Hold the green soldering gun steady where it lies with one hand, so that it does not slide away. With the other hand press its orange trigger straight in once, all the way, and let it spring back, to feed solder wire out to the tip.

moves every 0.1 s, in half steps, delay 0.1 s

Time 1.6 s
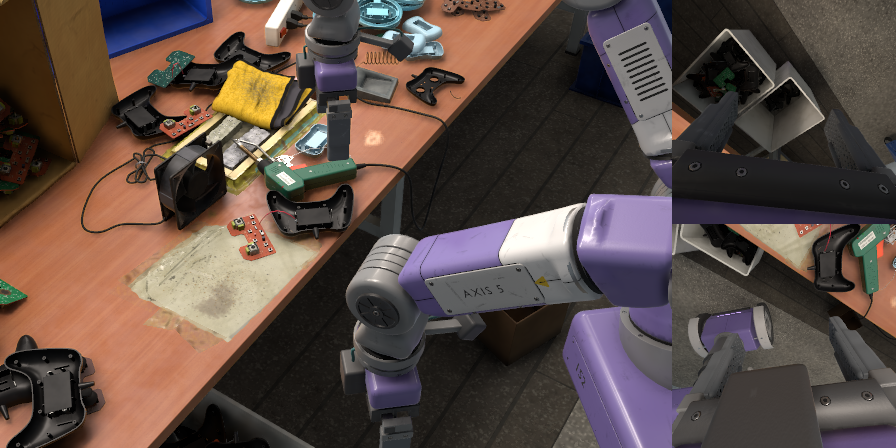C544 R498687488500600500485500599094e569611469 L513705385500600500515500401094e572609358

hold
R499500502 L501498507503498499500
R499500506500500500497 L503496517504496496500
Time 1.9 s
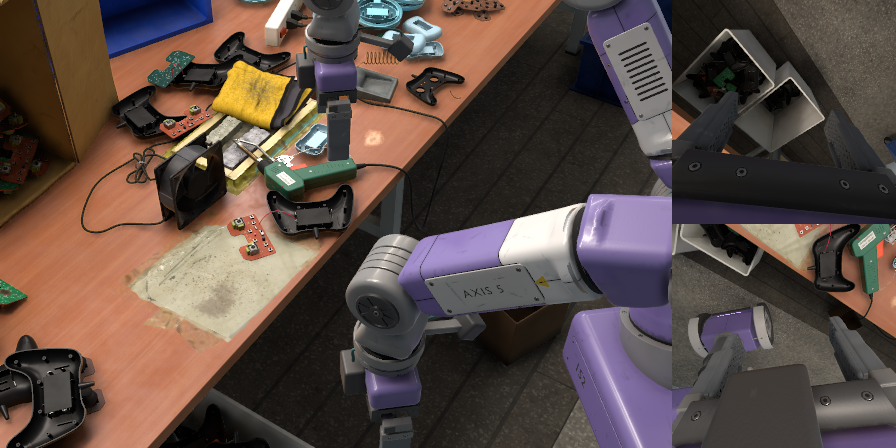C544 R498686488500600500485500599094e569611469 L513705385500600500516500401094e572609358

R499502511499498502500 L506494537511490492500
R501502516499498502497 L510490561516482490500
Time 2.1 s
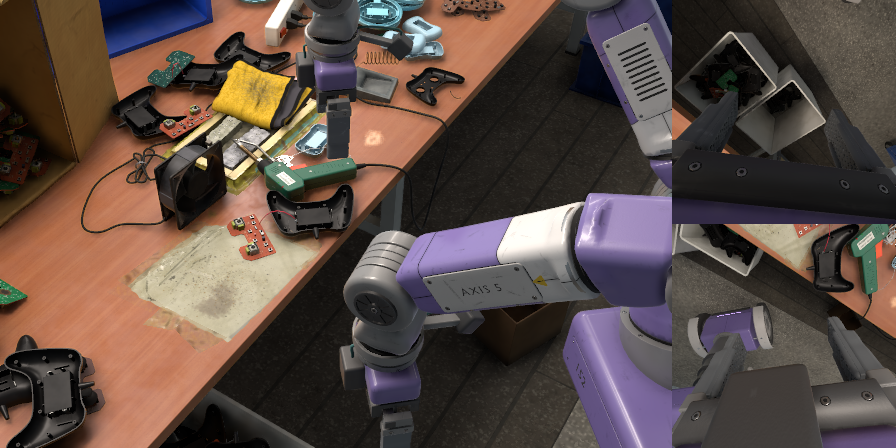C544 R498686489500600500484500599091e568611470 L513705388502600503518502402094e571609358

R500500522500498504500 L512486582523476485500
R499502529500496504495 L515482604528470480500
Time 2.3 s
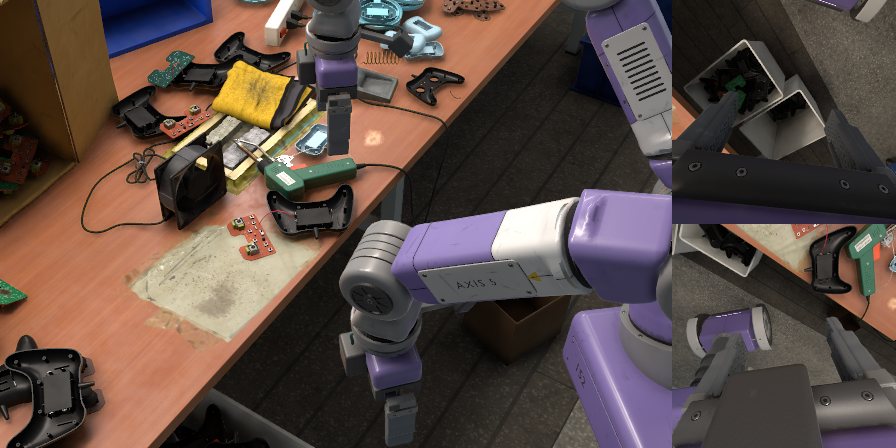C544 R498687491499600500483500599088e569611470 L514704395506599510526508404094e571610359

R497502537500496504500 L515478615531466478500
R494502542499496506495 L516476623534464477500
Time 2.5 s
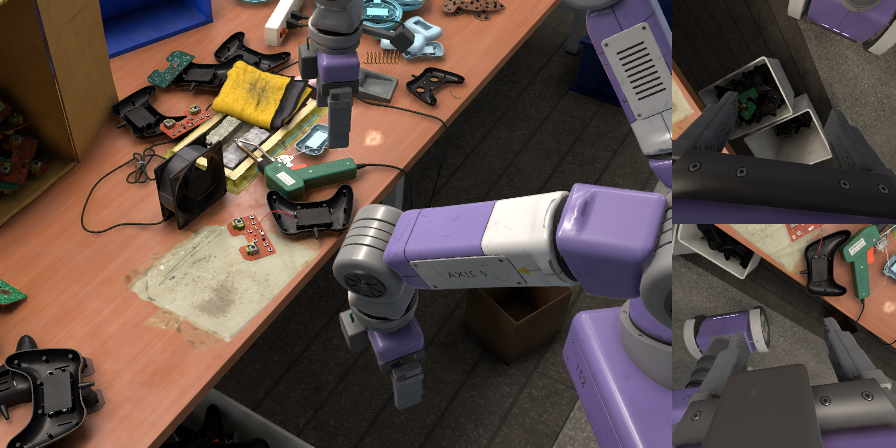C544 R498687494497600500482500598083e569611471 L516702407512597522538516409094e569612361

R496502547498494508500 L514476624537464476500
R496504552498494508493 L514474624537464476500
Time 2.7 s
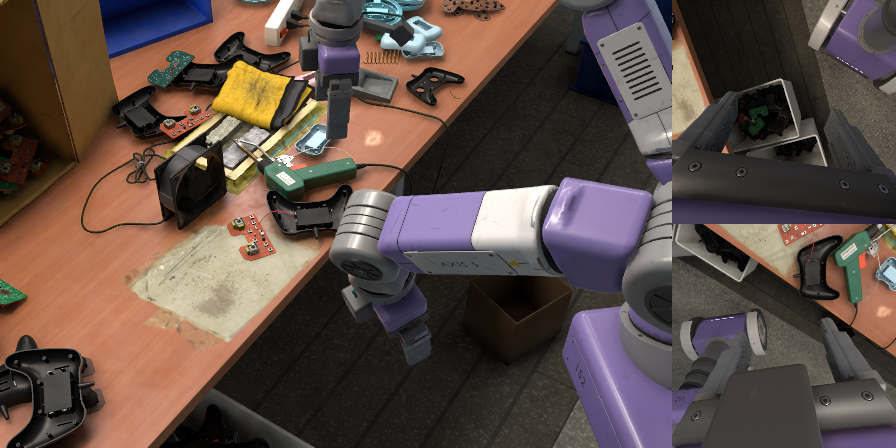C544 R497687499494600499480500598078e569612472 L518699421516592536552523418094e567614362

R496504556498494508500 L514474624536464478500
R496504561497492510495 L513472625536464478500
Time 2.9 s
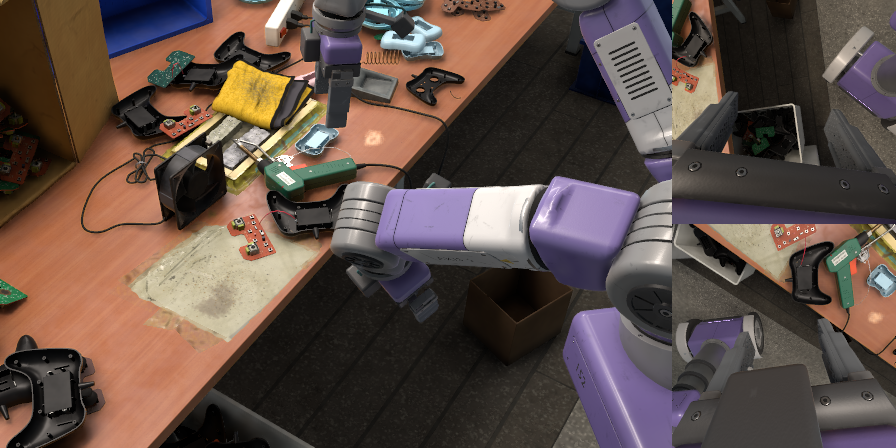C544 R497688505491600498478500598071e568614474 L519696434518584550564528429094e565616364

R495504563497492510500 L511472624537464476500
R495508563500492509494 L510472622537462476500
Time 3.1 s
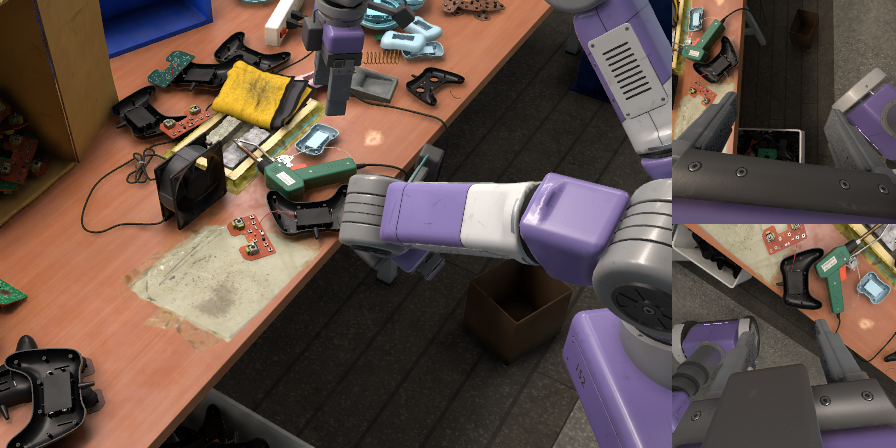C544 R496688512488599496475500597066e568616477 L521693448518575563576531442094e563618366

R496510561500492509500 L508472621534462477500
R496512561497494510496 L508472621534464477500
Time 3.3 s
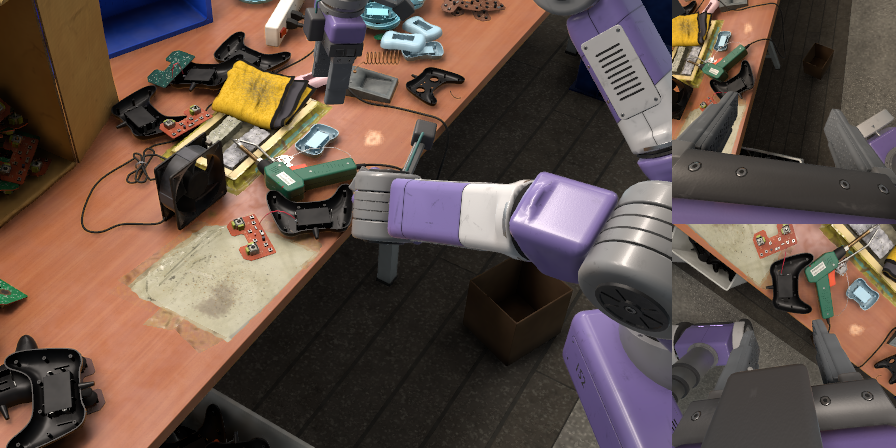C544 R496689520484599496471500596060e566620481 L522689464513562577588529462094e561621369

R497512559497494510500 L508478621536464478500
R494514555500494509497 L506486620536462478500
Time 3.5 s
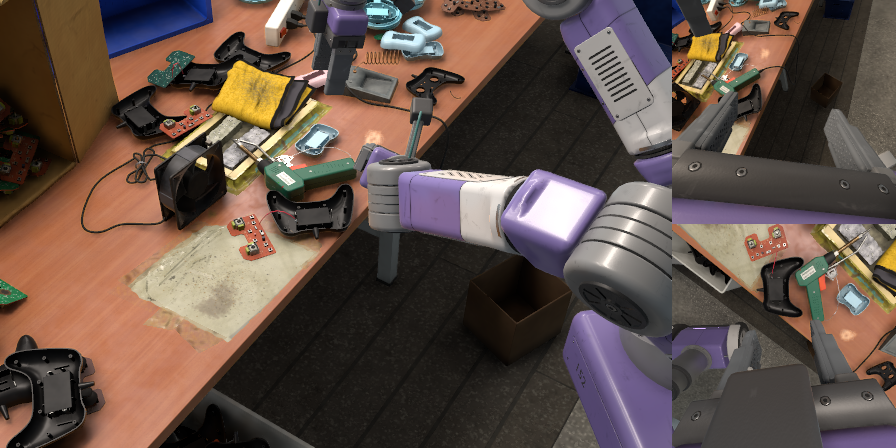C544 R496690526481598494470500595056e566622483 L523687474509553584593526473094e560623371

R496512543501494507500 L505492597530468481500
R498508526500496504500 L502498562520480488500
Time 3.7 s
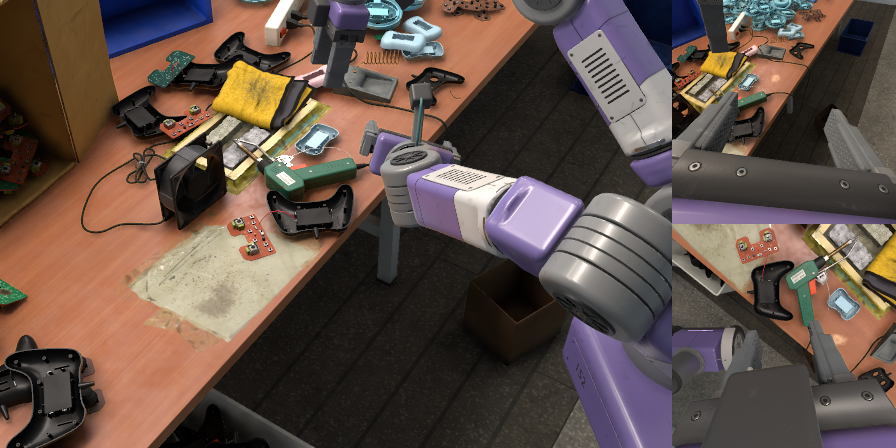C544 R495692532478597494467499594053e565627487 L524685489500540592598519492094e555631374

R499504515 L500500540513486493500
R499504511499500502500 L500502536512488495500e475546501
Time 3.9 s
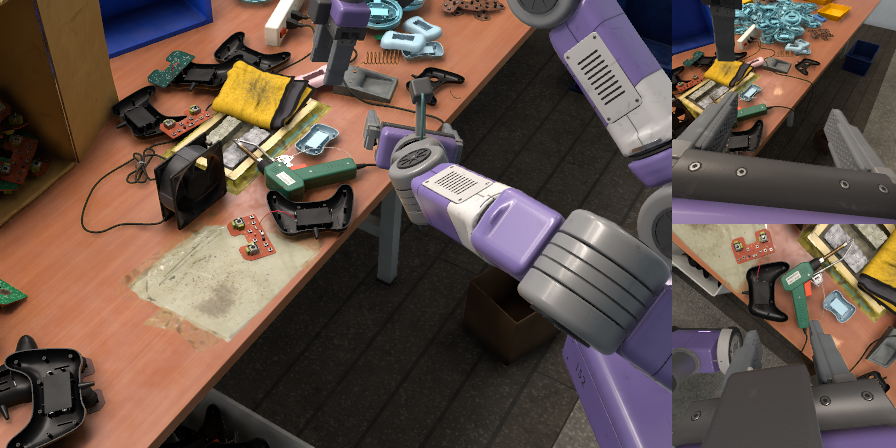C544 R495692534477597493466499594053e564629488 L524685494496535593599516498094e552636375

R498504513499498502500 L502504537513488493500e470560498
R500506513499498502500 L510510539511490492500e459590493
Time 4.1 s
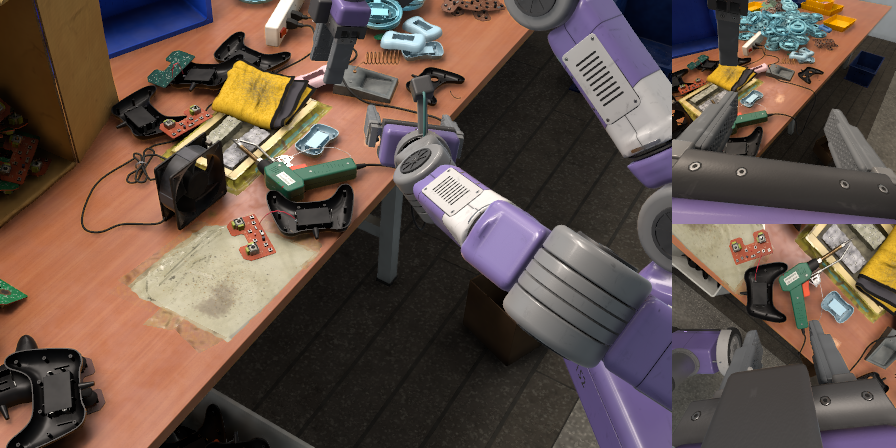C544 R495693535477597493466499594053e564629489 L524686497494532594599515502094e551638375

R498506513 L508506542511488492500e454630493
R499506515501498503500 L501502552516484490500e468654511
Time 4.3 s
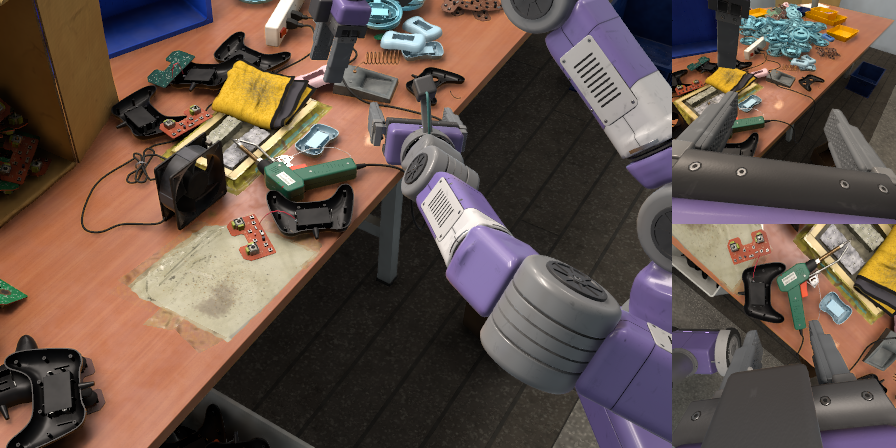C544 R495693536476597492465499594053e564631490 L526687501492530595599511505094e547647374

R497506519500498504500 L492496565523476489500e490660538
R499508520498498504497 L492500568522476487500e517638556
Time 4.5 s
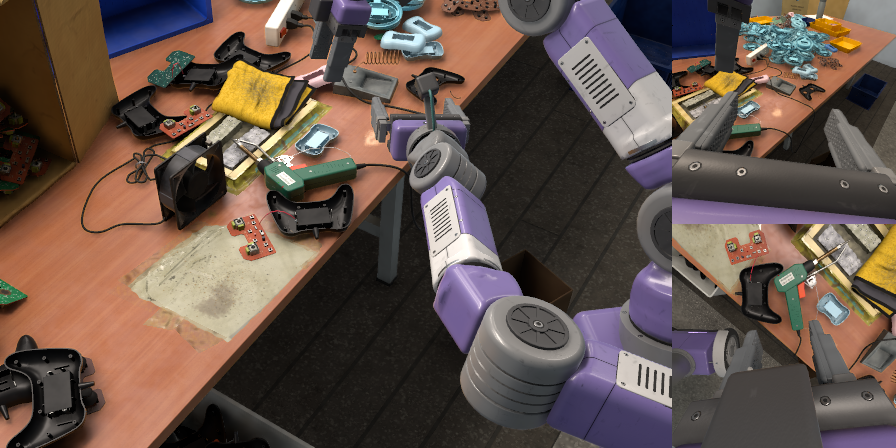C544 R495694538475597493465498594053e563633491 L526687507486524596599506513094e543663375

R500508518499498502500 L501504570522478487500e536612570
R500508518501498503500 L503508569522478487500e549588576
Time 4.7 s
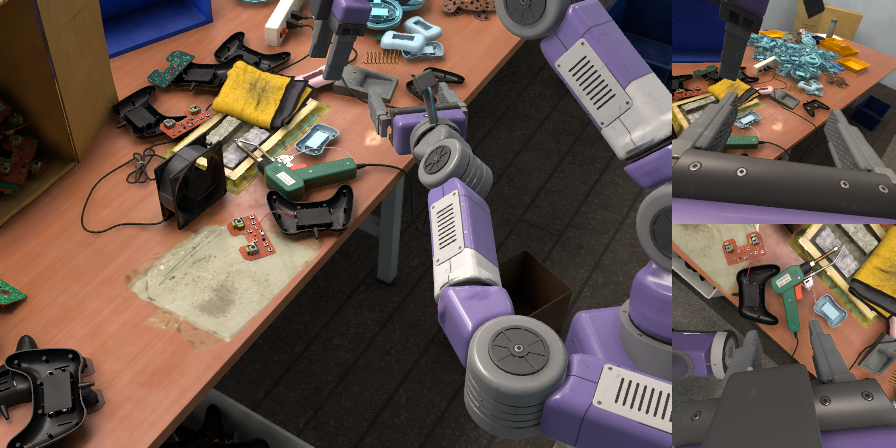C544 R494695540474596492464498593053e563635492 L525687514479517596598500522094e544677381

R500506513 L506510555517482488500e544556563
R498504508 L506506537513488493500e531526540
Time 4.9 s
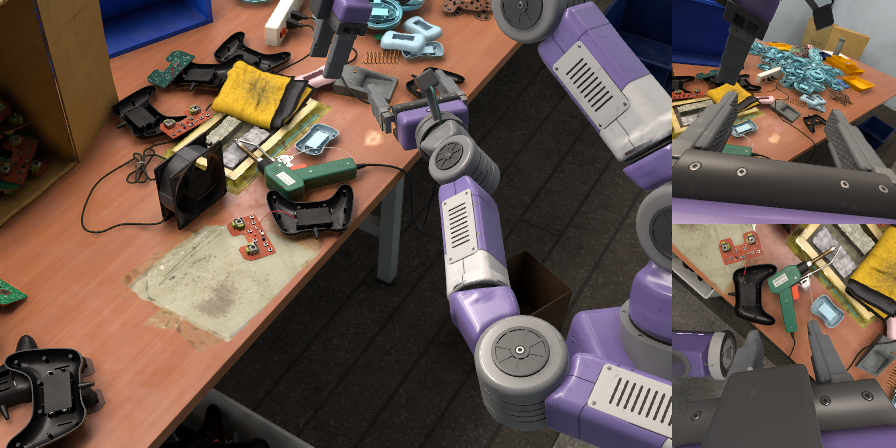C544 R494696542473596492463498593050e563637493 L525689521472511595595493529094e549687389

L504500518e516510522
hold
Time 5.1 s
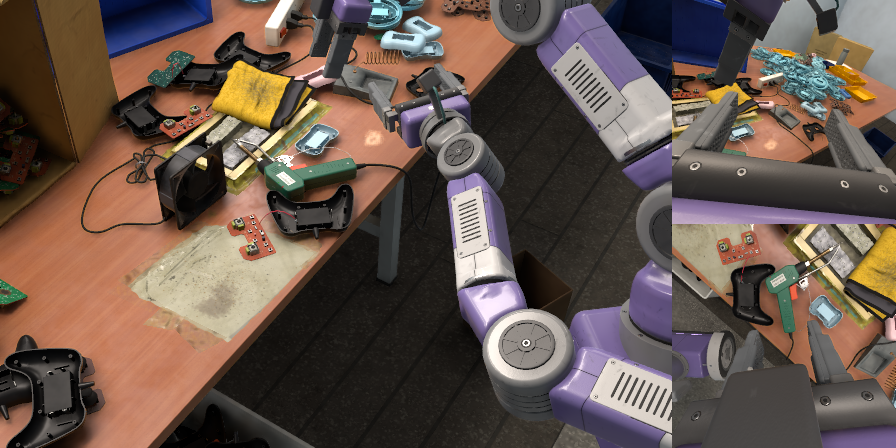C544 R494696543473596492463498593050e562638494 L525689524468508594594490533094e553690394

hold
L504500502500500500500
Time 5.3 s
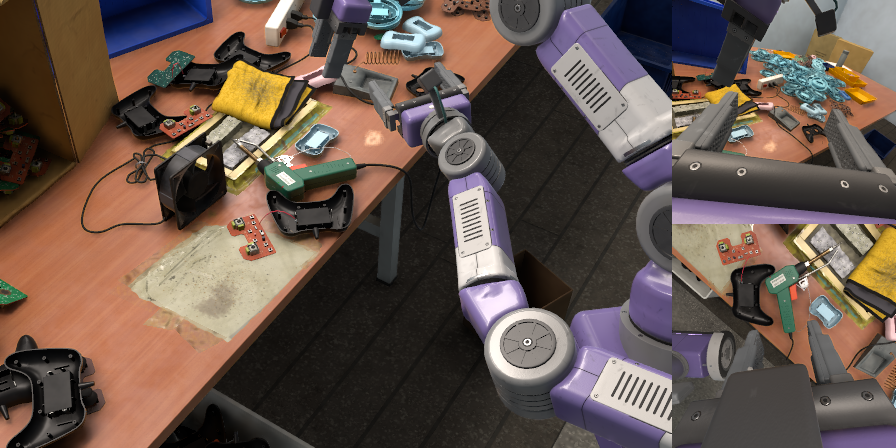C544 R494696543473596492463498593050e562638494 L525689524468508594594490533094e553690395

R500500500
R500502500 L502502501
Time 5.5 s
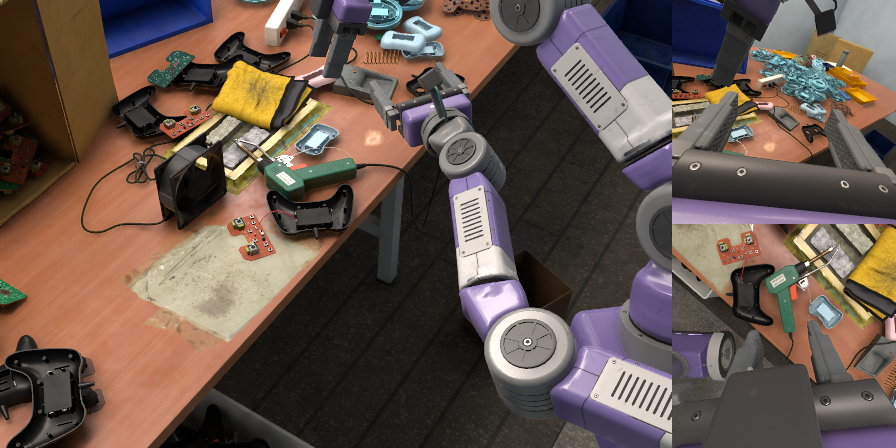C544 R494696543473596492463498593050e562638494 L525689525468508594594490533094e554690395

R500512500e501514503 L502510501e500512500
R500524500e501526503 L500522500e500524500
